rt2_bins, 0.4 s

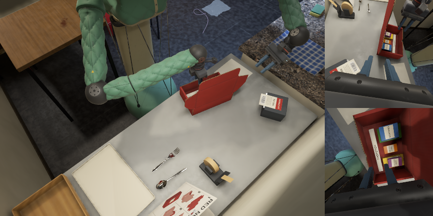R 635 30 141, 3 10 -99, 99 -16 1, 31. L 806 281 235, -13 -70 -71, -99 16 2, 35. Base. Camera 1206 -504 1151, -45 23 -86, 54 84 -5

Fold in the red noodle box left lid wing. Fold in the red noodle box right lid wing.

0 125 49 154 180 121 127 183 128 127 129 128 128 128 175 128 128 128
